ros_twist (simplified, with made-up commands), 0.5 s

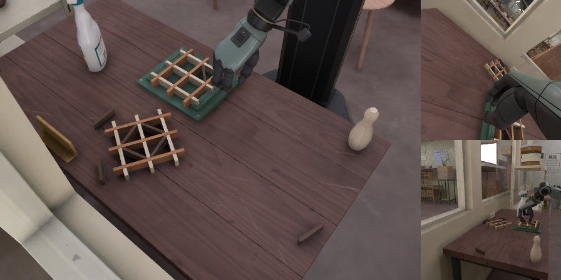R 543 -21 98, -10 -11 -99, 92 -40 -5, 22, tips 20 36 149, 31 76 150, 8 77 150, -14 48 80. Base. Camera 1151 296 777, -50 -33 -80, -52 85 -2

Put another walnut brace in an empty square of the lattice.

twist: {linear: {x: 0.044, y: 0.131, z: 0.004}, angular: {x: -0.16, y: -0.02, z: 0.70}}
gripper: {position: 0.022}
thumb: {thumb_x: 0.000, thumb_y: 0.000, thumb_z: 0.000}
index: {index_x: 0.000, index_y: 0.000, index_z: 0.000}
middle: {middle_x: 0.000, middle_y: 0.000, middle_z: 0.000}
ring: {ring_x: 0.000, ring_y: 0.000, ring_z: 0.000}
cmd_vel: {linear: {x: 0.000, y: 0.000}, angular: {z: 0.000}}
